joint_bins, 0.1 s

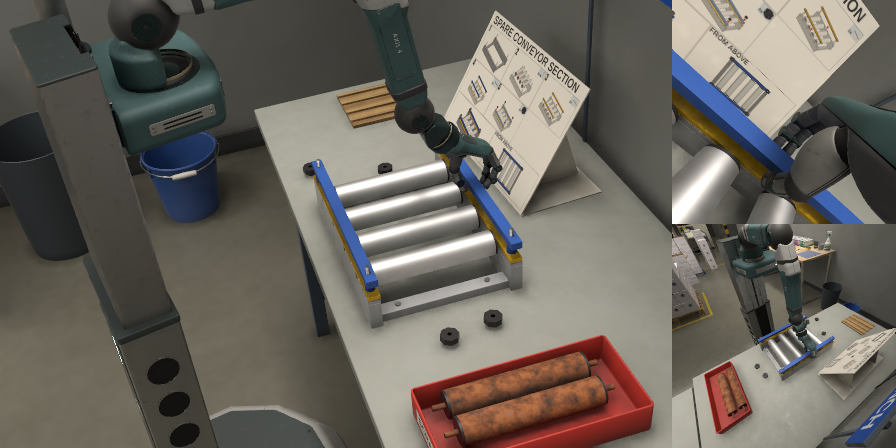R joints 11 77 93 -28 -1, 607 -97 111, 2 -2 -100, 98 -18 2, 30, tips 15 24 124, 24 70 125, 7 70 125. Torso joints 936. Base. Camera -207 -1425 1220, 28 75 -60, 89 -44 -12

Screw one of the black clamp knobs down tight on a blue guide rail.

128 128 128 128 128 89 128 128 128 128 128 128 128 128 128 128 128 128 128
